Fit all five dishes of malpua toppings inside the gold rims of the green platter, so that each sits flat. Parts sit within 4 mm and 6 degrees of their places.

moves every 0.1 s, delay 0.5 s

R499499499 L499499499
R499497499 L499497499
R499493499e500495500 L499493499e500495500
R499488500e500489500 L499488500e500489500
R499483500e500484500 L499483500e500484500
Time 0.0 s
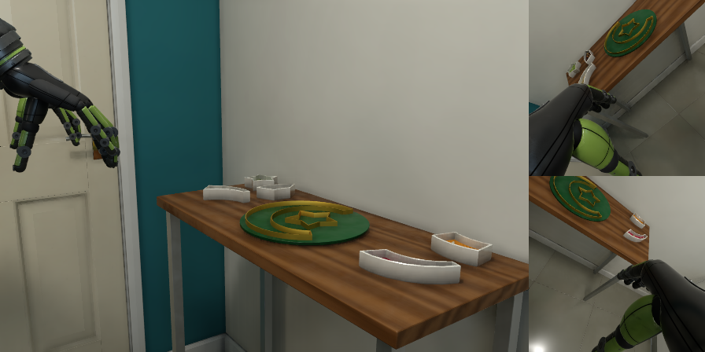C512 R430534415500600500590500543096t515488623i521606624m504606625r487607622l472604602e415535347 L385539498500600500410500457096t515512623i521394624m504394625r487393622l472396602e322541529

R499479499e500481500 L499479499e500480500
R499474499e499477501 L499474499e501477499
R499474499e499477501 L499474499e501477499
R499478499e500480500 L499478499e501479500
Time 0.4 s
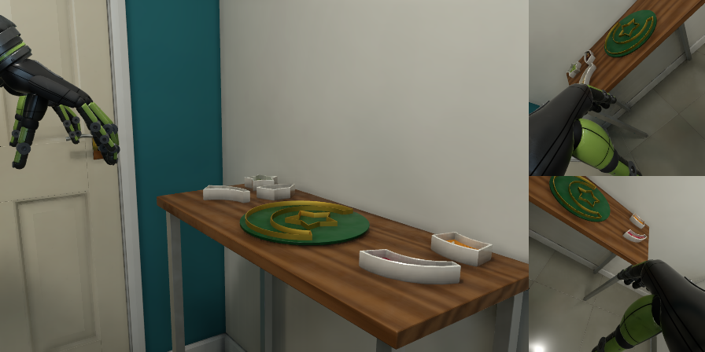C512 R430531415500600500590500543096t515488623i521606624m504606625r487607622l472604602e415533347 L385536498500600500410500457096t515512623i521394624m504394625r487393622l472396602e322538529

R499479499e501480500 L499480499e500480500
R499479499e500480500 L500479500e500480500
R499480499e500481500 L499480500e500481500
R499479499e500480500 L499479499e501480500
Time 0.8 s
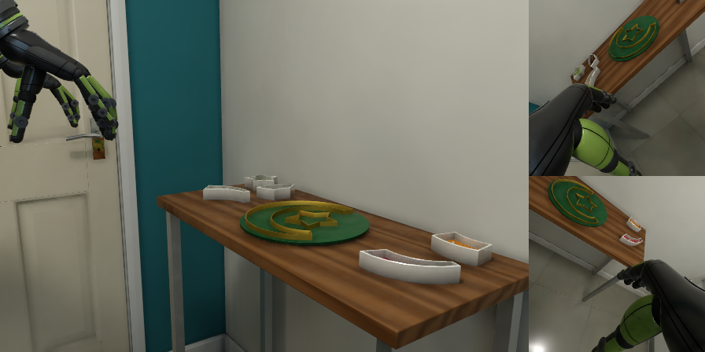C512 R430520415500600500590500543096t515488623i521606624m504606625r487607622l472604602e415523347 L384525498500600500410500457096t515512623i521394624m504394625r487393622l472396602e323529528

R499478499e500479500 L499478499e500479500
R499479500e500480500 L499479499e500480500
R499479500e500480500 L499479499e500480500
R499478499e500480500 L499478499e501479500
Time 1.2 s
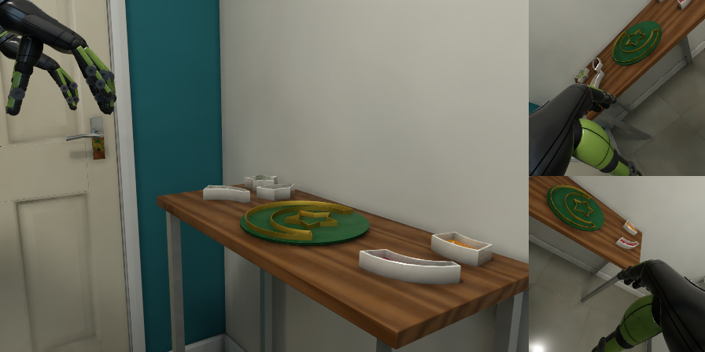C512 R430512415500600499590500543096t515488623i521606624m504606625r487607622l472604602e415514347 L385517498500600500410500457096t515512623i521394624m504394625r487393622l472396602e323520529

R499478499e500480500 L499478499e500479500
R499481499e501481500 L499480499e500481500
R499480499e500481500 L499479499e500481500
R499480499e500481500 L499480499e500482500
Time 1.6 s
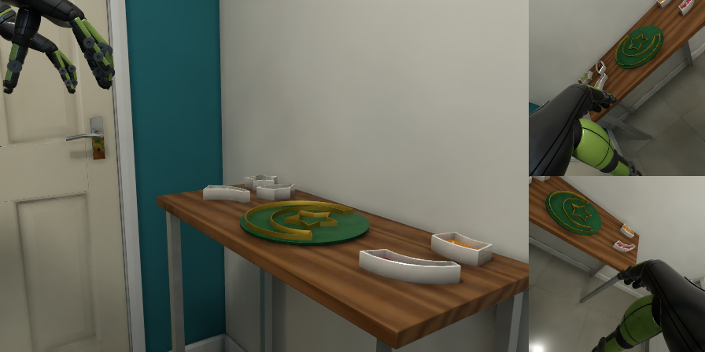C512 R430502415500600500590500543096t515488623i521606624m504606625r487607622l472604602e415505347 L385507498500600500410500457096t515512623i521394624m504394625r487393622l472396602e323511529

R499480499e500481500 L499481499e500482500
R499480499e501481500 L499481499e500482500
R499480499e501481500 L499480500e500481501
R499483499e501482499 L499482500e499482502
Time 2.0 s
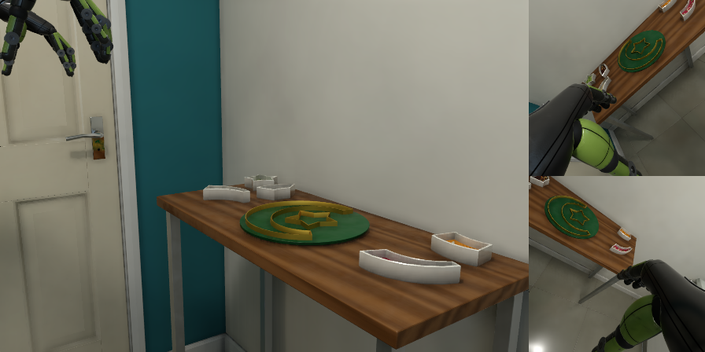C512 R430495415500600500590500543096t515488623i521606624m504606625r487607622l472604602e415497347 L385500498500600500410500457096t515512623i521394624m504394625r487393622l472396602e323502529

R499487499e501486498 L499487499e499486502
R499493499 L498492499e499492501
L498496499
hold
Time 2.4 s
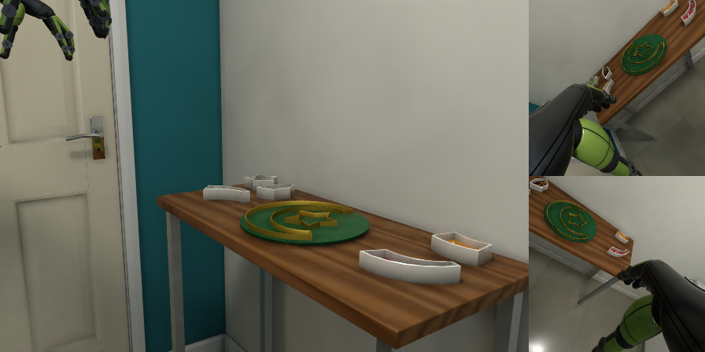C512 R430487415500600500590500543096t515488623i521606624m504606625r487607622l472604602e415488347 L385491498500600500410500457096t515512623i521394624m504394625r487393622l472396602e323494529

hold
hold
hold
B501500500
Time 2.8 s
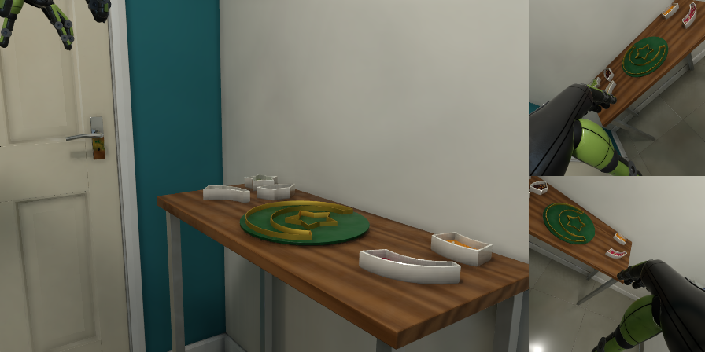C512 R430484415500600500590500543096t515488623i521606624m504606625r487607622l472604602e415484346 L385488498500600500410500457096t515512623i521394624m504394625r487393622l472396602e322490529

B506500501
B512499502
B519499503
B525499505
B531498506
B537498506
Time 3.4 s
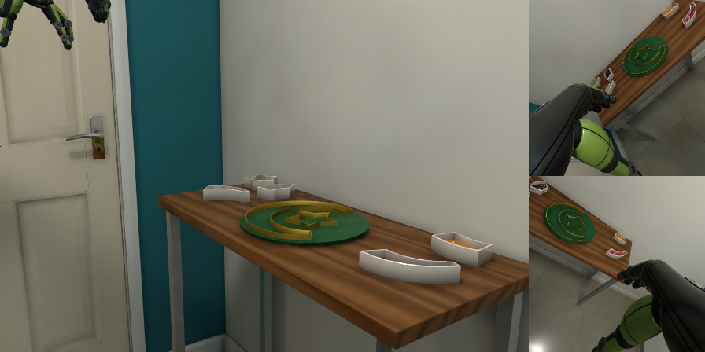C512 R430483415500600500590500543096t515488623i521606624m504606625r487607622l472604602e416484347 L385488498500600500410500457096t515512623i521394624m504394625r487393622l472396602e323490530

B541498507
B545498508
B549497509
B553497509
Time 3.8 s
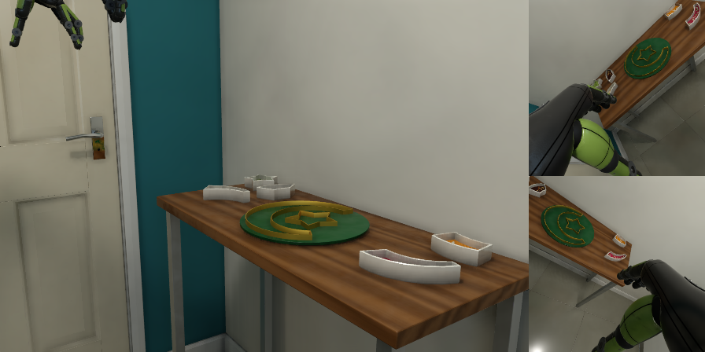C512 R438483420500600500590500544096t515488623i521606624m504606625r487607622l472604602e426484352 L392488502500600500410500456096t515512623i521394624m504394625r487393622l472396602e331490534

B555497510
B556498510
B557498510
B558497510
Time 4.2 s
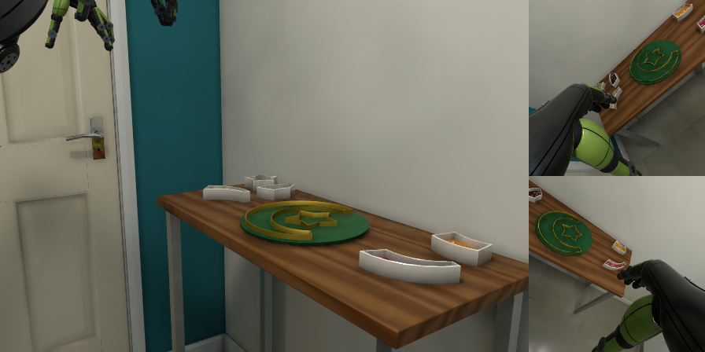C512 R455483430500600500589500546096t515488623i521606624m504606625r487607622l472604602e446484363 L407488511500600500411500454096t515512623i521394624m504394625r487393622l472396602e346490542

B557497510
B556497510
B554497509
B551497509
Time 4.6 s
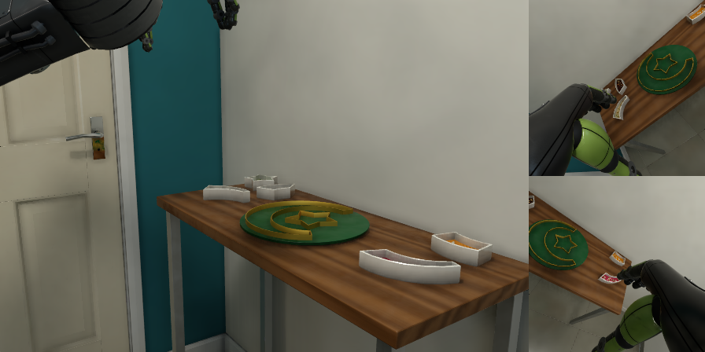C512 R477484444500600500588500548096t515488623i521606624m504606625r487607622l472604602e469484376 L426488524500600500412500452096t515512623i521394624m504394625r487393622l472396602e364490552

B547498509
R497498499 B544498508
B539498507
B534498506
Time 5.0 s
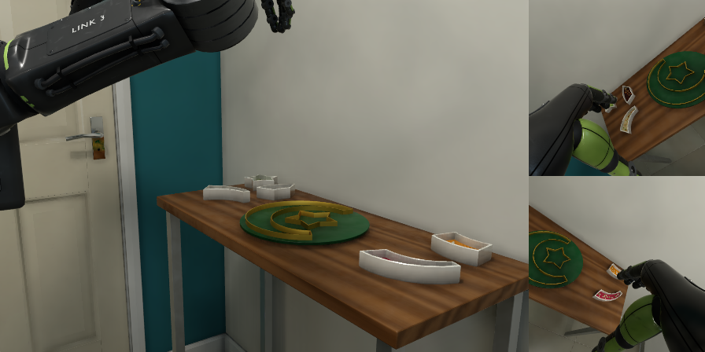C512 R498483459500600500586500551096t515488623i521606624m504606625r487607622l472604602e493484391 L445488537500600500414500449096t515512623i521394624m504394625r487393622l472396602e382490563

B528499505
B523499504
B516499503
B510499501
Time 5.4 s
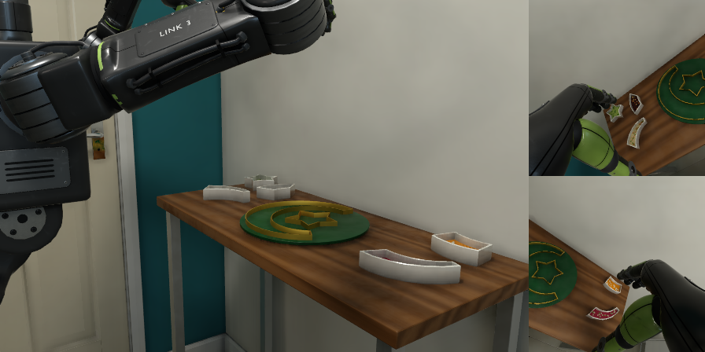C512 R515483471500600500585500553096t515488623i521606624m504606625r487607622l472604602e511484402 L460488548500600500415500447096t515512623i521394624m504394625r487393622l472396602e396490572

hold
hold
hold
hold
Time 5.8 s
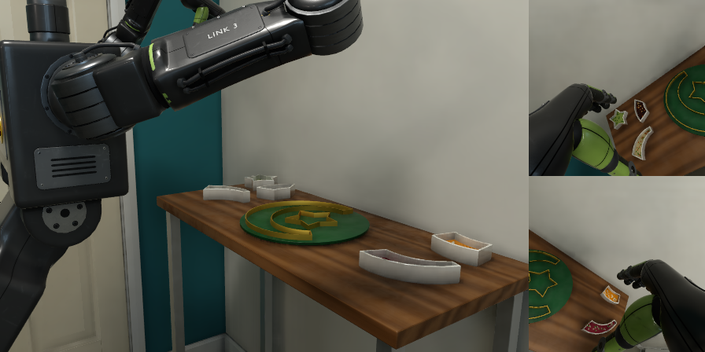C512 R525483479500600499584500554096t515488623i521606624m504606625r487607622l472604602e520484409 L469488555500600500416500446096t515512623i521394624m504394625r487393622l472396602e403490577

hold
hold
hold
hold
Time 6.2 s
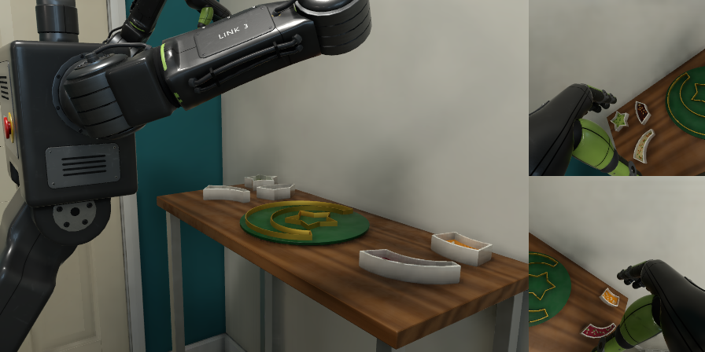C512 R526483479500600500584500554096t515488623i521606624m504606625r487607622l472604602e521484409 L470488555500600500416500446096t515512623i521394624m504394625r487393622l472396602e404490578

hold
hold
hold
Rr500498500
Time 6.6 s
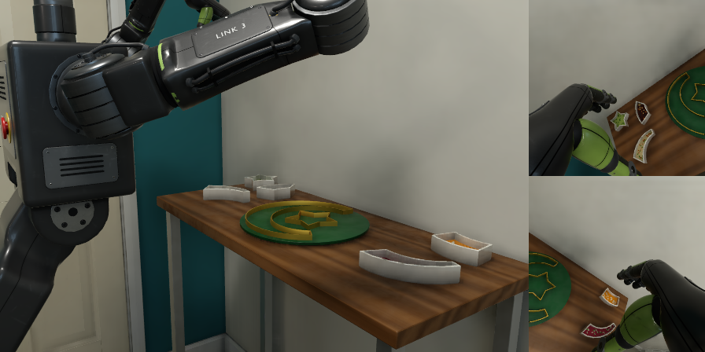C512 R526483480500600500584500554096t515488623i521606624m504606625r487607622l472604602e521484410 L470488556500600500416500446096t515512623i521394624m504394625r487393622l472396602e404490578

Ri501500500m501500500r500475500l501490505
Ri502500500m502500500r501445484l504460505
Rr502440459l507438484
Ri502500500r503460446l506447457
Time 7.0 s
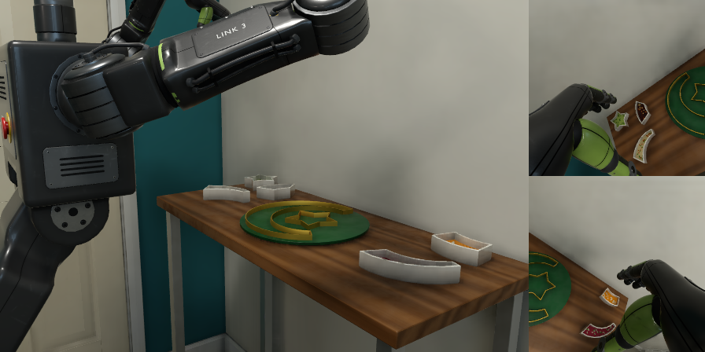C512 R526483479500600500584500554096t515488623i521606624m504606625r487607622l472604602e521484410 L470488555500600500416500446096t515512623i521394624m504394625r487393622l472396602e404490578

Rr501486460l503473455
Rr501498482l500496471
Rr500500495l500501491
Rl500501497
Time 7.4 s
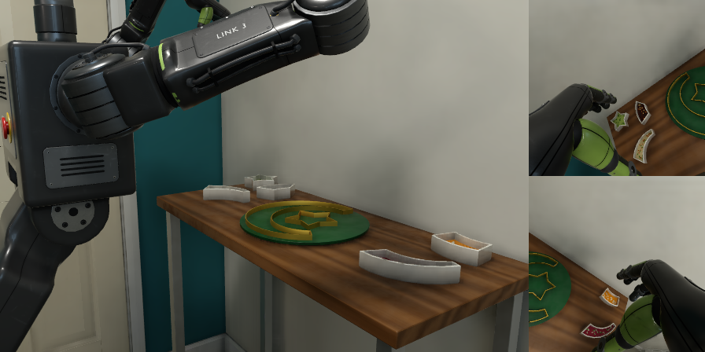C512 R526483480500600500584500554096t515488623i523605624m506606625r489546595l477552600e521484410 L470488556500600500416500446096t515512623i521394624m504394625r487393622l472396602e404490578

R498500500l501500498
R497502502501499502500
R495504505503499505500e501502498
R493506508505499507500e501503496
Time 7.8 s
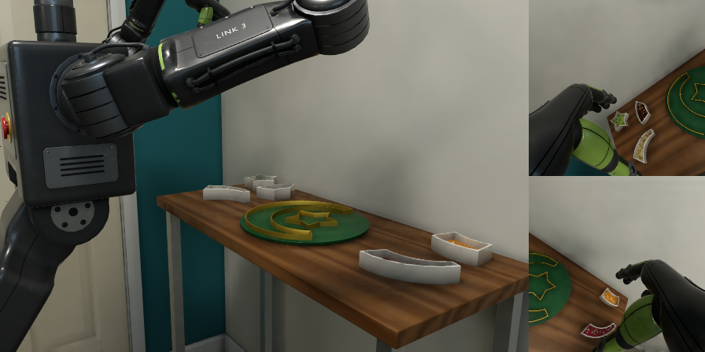C512 R526483480500600500584500554096t515488623i524605624m506606625r490540567l478539561e521484410 L470488556500600500416500446096t515512623i521394624m504394625r487393622l472396602e404490578

R490508510506498509500e501504495
R486510512507497512500e501504495
R483510514508498515500e501504494
R480510515509499519500e501505492
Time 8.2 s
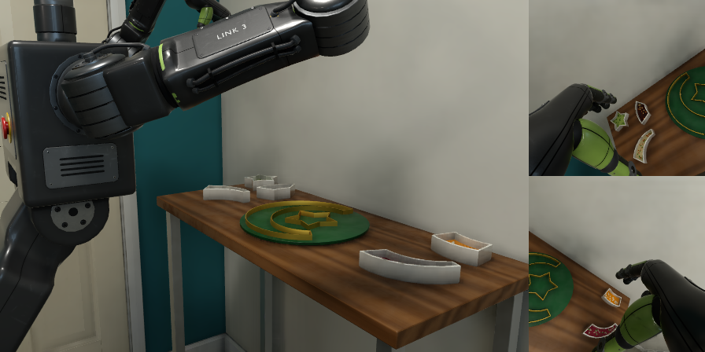C512 R525485481497600501583502555096t515488623i524605624m506606625r490540566l479539560e521485409 L470488556500600500416500446096t515512623i521394624m504394625r487393622l472396602e404490578

R477509516510500522500e502508493
R474507516511501526500e502508492
R472504515511502530500e501507490
R471499515511505535500e501509489
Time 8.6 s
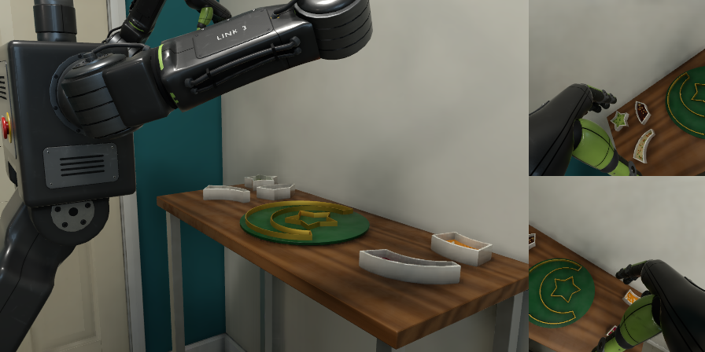C512 R519489487479597511581511558096t515488623i524605624m506606625r490540566l479539559e522486407 L470488556500600500416500446096t515512623i521394624m504394625r487393622l472396602e404490578

R473493515511507539500e501510489
R477487514510509542500e501510488
R483482513508512546500e501511488
R492477512507514550500e500511486
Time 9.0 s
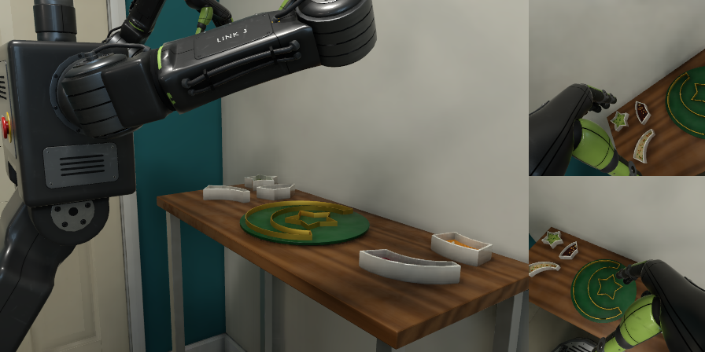C512 R507492495445580525573532560096t515488623i524605624m506606625r490540566l479539559e522489403 L470488556500600500416500446096t515512623i521394624m504394625r487393622l472396602e404490578

R503474512505516554500e499510485
R517473511503518557500e499510486
R532476510502519559500e499511486
R546482507500521561500e498512484
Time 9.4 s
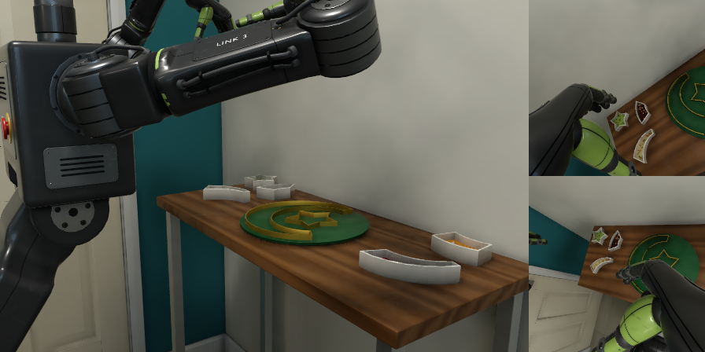C512 R496485502415529543551563558096t515488623i524605624m506606625r490540566l479539559e522493398 L470488555500600500416500446096t515512623i521394624m504394625r487393622l472396602e404490578

R559493504498522562500e498513486
R569506500498522563500e497511485
R574521494497523564500e496508485
R576537488496524564500e496510485
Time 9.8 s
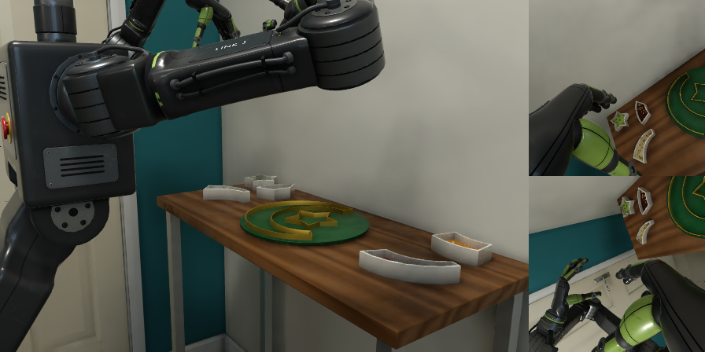C512 R503472509435459564501584555096t515488623i524605624m506606625r490540566l479539559e522497392 L470488555500600500416500446096t515512623i521394624m504394625r487393622l472396602e404490578

R573552481496525563500e496512486
R566565474496526561500
R555576468496527559500
R542582462496527557500e495508488
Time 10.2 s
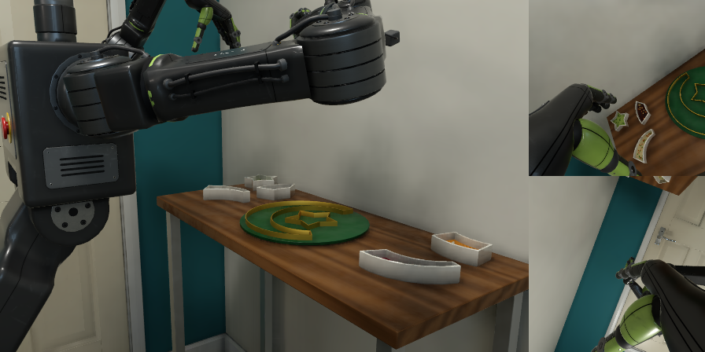C512 R536473510515437576448560561096t515488623i524605624m506606625r490540566l479539559e521501385 L470488555500600500416500446096t515512623i521394624m504394625r487393622l472396602e404490578

R528586457496527555500e495508489
R514585455495527552500e495508489
R503577454496527548500e495505491
R495566456498526544500
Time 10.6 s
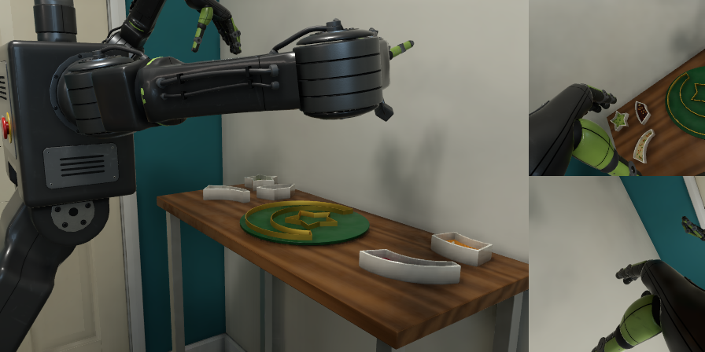C512 R568503499581489558443510581096t515488623i524605624m506606625r490540566l479539559e519505379 L470488555500600500416500446096t515512623i521394624m504394625r487393622l472396602e404490578

R491553459500526541500
R489541464502525537500
R488532469503523532500
R487526474503521528500
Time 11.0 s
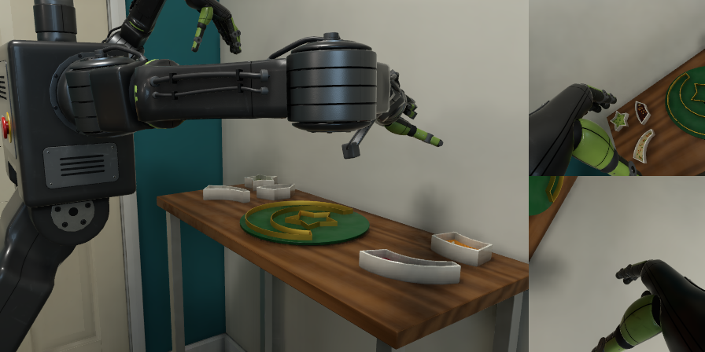C512 R576542478578559522484484597096t515488623i524605624m506606625r490540566l479539559e516508374 L470488555500600500416500446096t515512623i521394624m504394625r487393622l472396602e404490578

R487520479503519524500
R488515483502516520500e497499497
R490511486501513516500e498497498
R492507490501510512500
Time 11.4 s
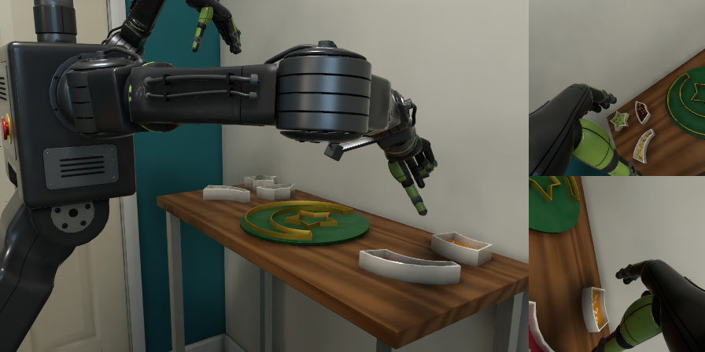C512 R570565459533594501534487593096t515488623i524605624m506606625r490540566l479539559e513511369 L470488555500600500416500446096t515512623i521394624m504394625r487393622l472396602e404490578

R493505494501506508500
R496501497500503504500
hold
hold
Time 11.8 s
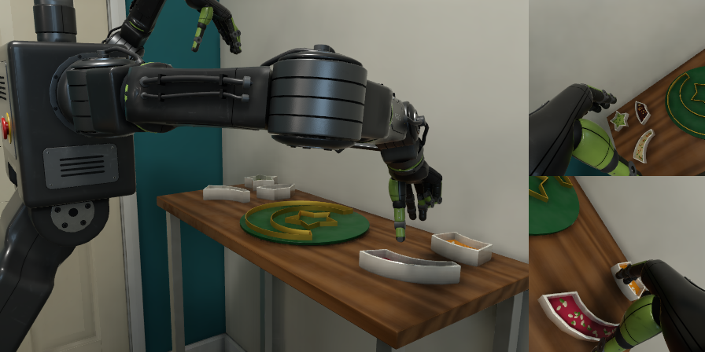C512 R565572453508600500555496583096t515488623i524605624m506606625r490540566l479539559e512511367 L470488555500600500416500446096t515512623i521394624m504394625r487393622l472396602e404490578

hold
hold
hold
R498498500
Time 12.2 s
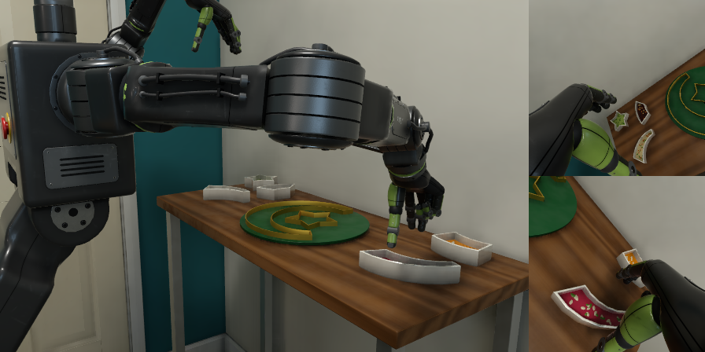C512 R563573451500600500561500580096t515488623i524605624m506606625r490540566l479539559e511511366 L470488555500600500416500446096t515512623i521394624m504394625r487393622l472396602e404490578

hold
R498498500
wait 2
R499508499t500503501i500496501m500497500
R499519499t500512501i500485501m500488500
R498524499
R499523499t500513500i500489500m500488500
R499519499t500510500m500489500
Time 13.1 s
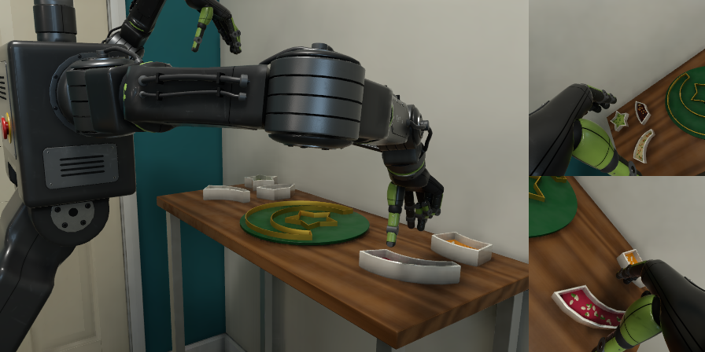C512 R563573451500600500560500580096t515488623i524605624m506606625r490540566l479539559e511511366 L470488555500600500416500446096t515512623i521394624m504394625r487393622l472396602e404490578

R499515499t500510500i500490500m500490500
R499509500t500514500i500489500m500488500
R498504500t500512500i500489500m500488500
Rt500511500i500488500m500488500
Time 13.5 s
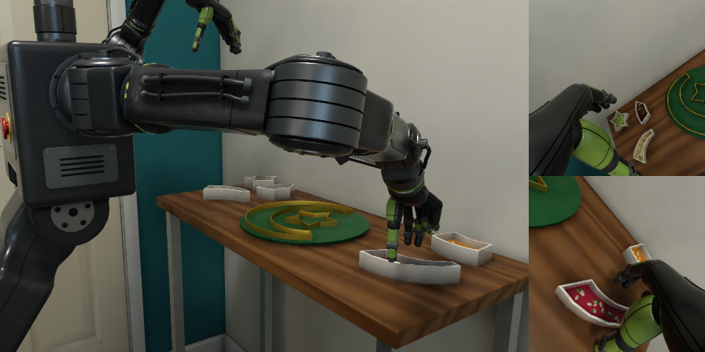C512 R563583451500600500560500580077t515500624i524590625m506594625r490540566l479539559e512514367 L470488555500600500416500446096t515512623i521394624m504394625r487393622l472396602e404490578

R499499500t500509500i500488500m501488500
Rt500509500i500492500m501493500
Rt500504500i500502500m500495500
Rt501509498i499494498m499496498r500500499l500501499
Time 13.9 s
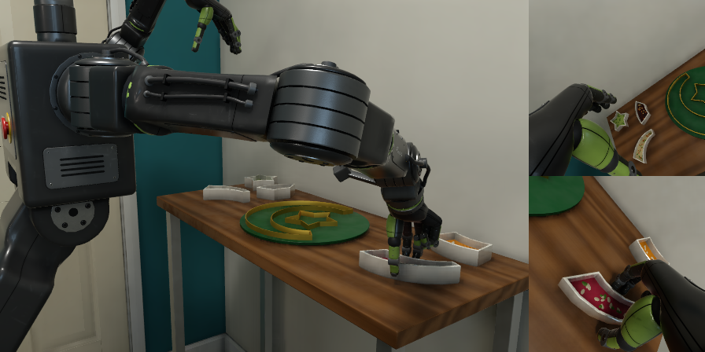C512 R563588450500600500560500580050t515515624i524579626m506580625r490540566l479539559e513515368 L470488555500600500416500446096t515512623i521394624m504394625r487393622l472396602e404490578

Rt502521494i498488497m499490496r500500497l500500498
Rt503530490i498482495m499485494l501500497
Ri498484496r500500497l501501497
R499496500t503530490i498482495m500484494r500500497l501501497
R499485500r500500497
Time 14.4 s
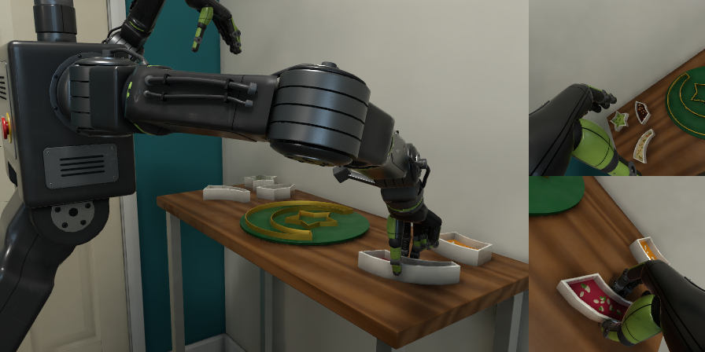C512 R563588450500600500560500580037t515520625i524573626m506571626r490540566l479539559e513515368 L470488555500600500416500446096t515512623i521394624m504394625r487393622l472396602e404490578

R498472501r500500497l500500498
R493462506
R485459512i498483496r500501497l500500498
R474468524500502500500e503489505
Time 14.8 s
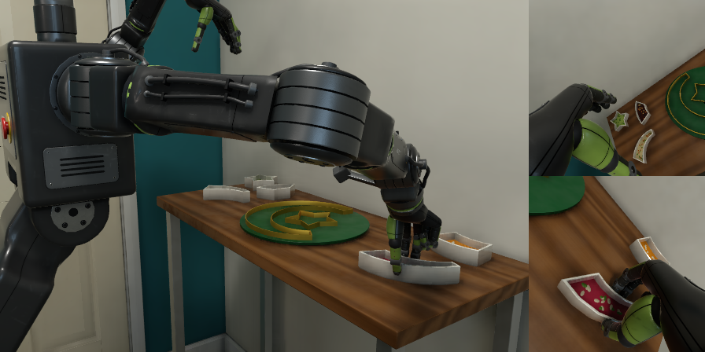C512 R563588450500600500560500580034t515522624i524571625m506570625r490540562l479539556e513515368 L470488555500600500416500446096t515512623i521394624m504394625r487393622l472396602e404490578

R465483533500505500500e509491513
R461494538500505500500r500501498l500501499e513494520
R460498539500505500500e516497528
R460498538500506500500e517500532
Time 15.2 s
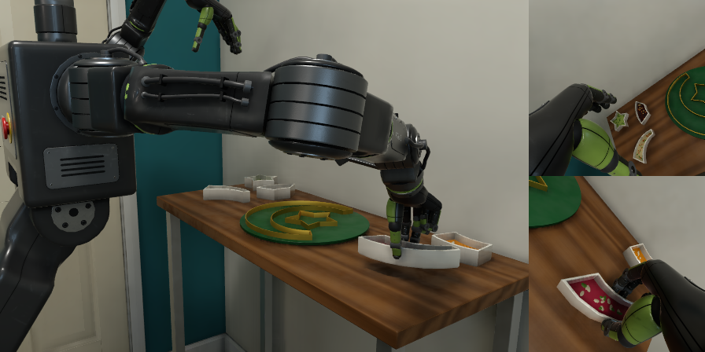C512 R561576452500600500560500580033t515522624i524570625m507570625r490540559l479540554e511512366 L470488555500600500416500446096t515512623i521394624m504394625r487393622l472396602e404490578

R460498538500506500500r499501499l500501499e518501538
R459498538500505501500e517499541
R459499538500505501500e516499546
R460500537500505500500e513501551
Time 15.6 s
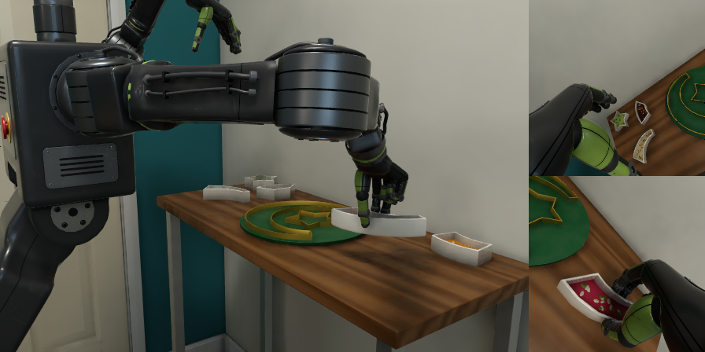C512 R547570466500600500565500576033t515522624i523570626m507570625r490541557l479540552e516509374 L470488555500600500416500446096t515512623i521394624m504394625r487393622l472396602e404490578

R461497538500505500500e510499555
R461501535500506500500e506502556
R464501533500505500500e501504555
R470508528500504500500e499509546
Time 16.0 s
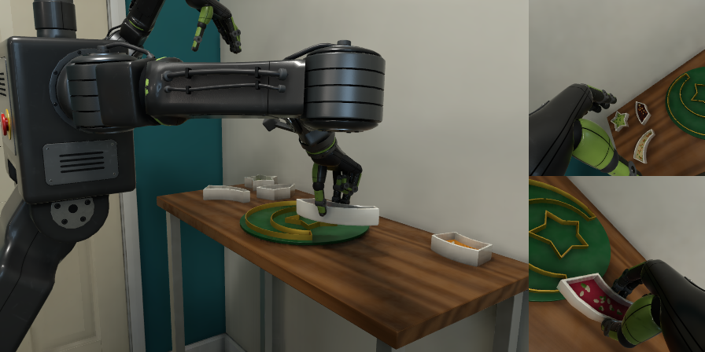C512 R527570484500600500572501569033t515522624i523570626m507570625r490542556l478542551e523509392 L470488555500600500416500446096t515512623i521394624m504394625r487393622l472396602e404490578

R477515521e497511535
R487519512
R494518504
R497510500
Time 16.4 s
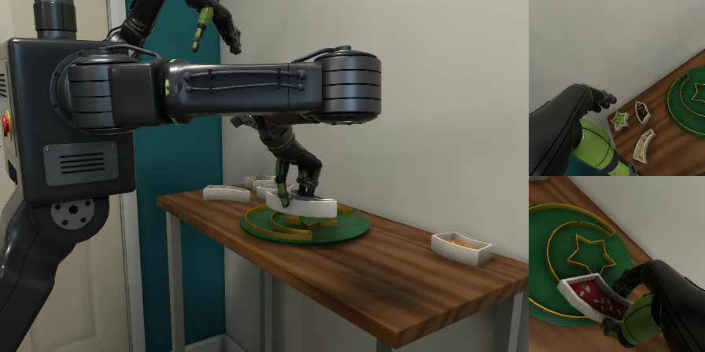C512 R511570500500600500577500563033t515522624i523570626m507570625r490542556l478542551e526510416 L470488556500600500416500446096t515512623i521394624m504394625r487393622l472396602e404490578

hold
hold
R500499498500501500500
hold
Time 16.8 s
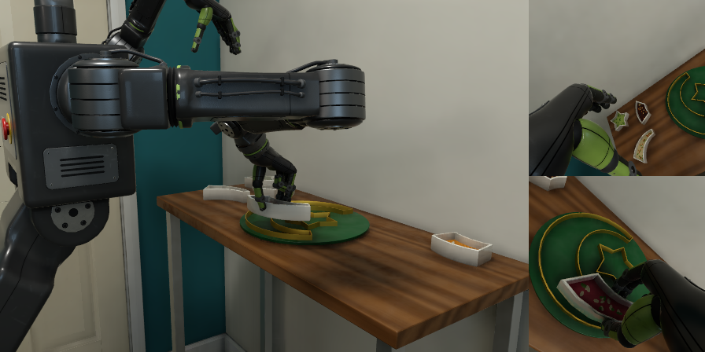C512 R504577507500600500579500562033t515522624i523570626m507570625r490542556l478542551e525515427 L470488556500600500416500446096t515512623i521394624m504394625r487393622l472396602e404490578

hold
hold
hold
hold
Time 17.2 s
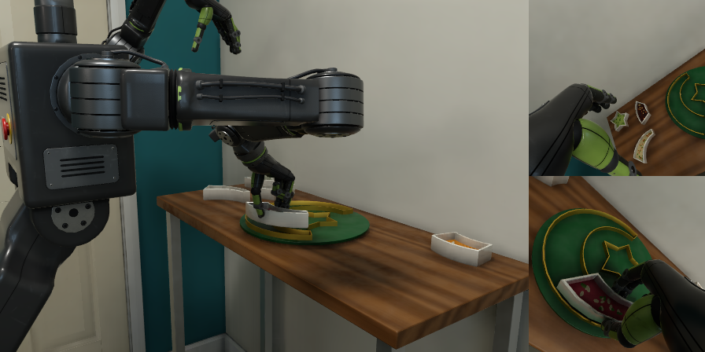C512 R504579507500600500579500562033t515522624i523570626m507570625r490542556l478542551e524516427 L470488556500600500416500446096t515512623i521394624m504394625r487393622l472396602e404490578

R500498498
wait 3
R500499500501500501500
R501501501502500502500t502530490i499483495m499485495r500501500
R502502501
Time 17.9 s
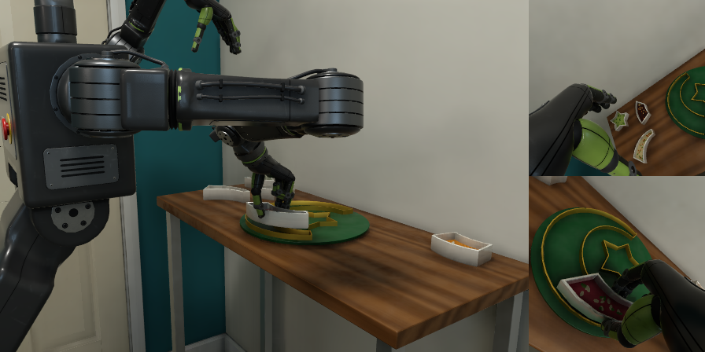C512 R504579507500600500579500561033t515522624i523570626m507570625r490542556l478542551e525516427 L470488556500600500416500446096t515512623i521394624m504394625r487393622l472396602e404490578

R501502500501500501500
R500503499
R500504499
R499503499
R499503499
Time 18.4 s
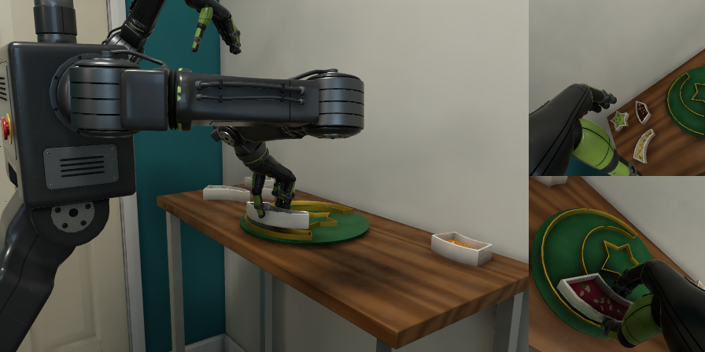C512 R504580507498600501579501561033t515522624i524570626m506570625r490543556l478542551e525517426 L470488556500600500416500446096t515512623i521394624m504394625r487393622l472396602e404490578

R499504499
R499504499
R500503499
R499503499
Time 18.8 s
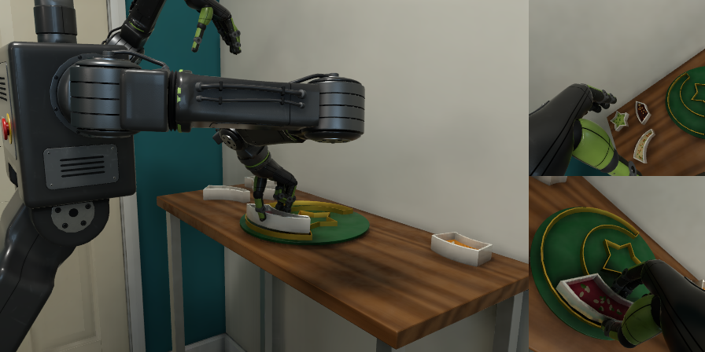C512 R505582508498600502579501561033t515522624i525570626m506570625r490543556l478542551e525518426 L470488556500600500416500446096t515512623i521394624m504394625r487393622l472396602e404490578

R499502499
hold
hold
hold
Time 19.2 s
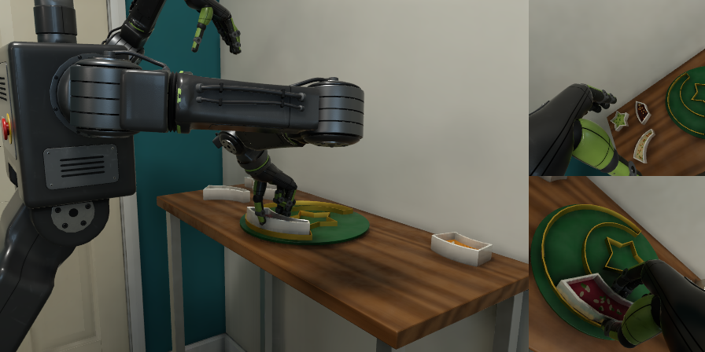C512 R505584508498600502579501561033t515522624i525570626m506570625r490543556l478542551e524520426 L470488556500600500416500446096t515512623i521394624m504394625r487393622l472396602e404490578

Rt502522494i498488497m499489496
R499498498t500508499i499496499m500496499
Rt500499500i500501500m500501500
Rt500497500i501503500m500503500
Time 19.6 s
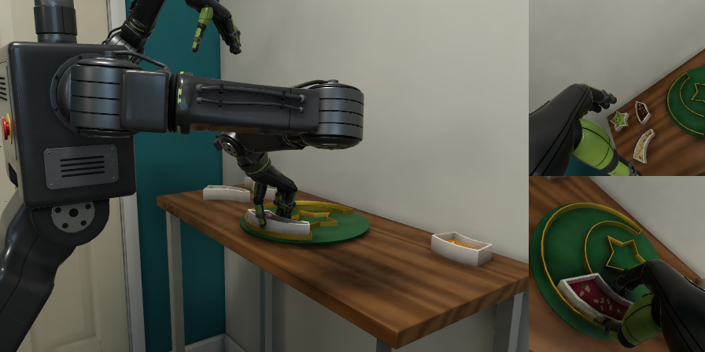C512 R505585508498600502579501561033t515522624i524570626m506570625r490543556l478542551e524520426 L470488556500600500416500446096t515512623i521394624m504394625r487393622l472396602e404490578

Rt500495500i501505500m500505500
Rt500489500i500511500m500511500r500498504l501498502
Rt500492500i499509500m500509500r500499503l501498505
Rt500496500i499505500r500498507l500499504
Rm500501500l500499503
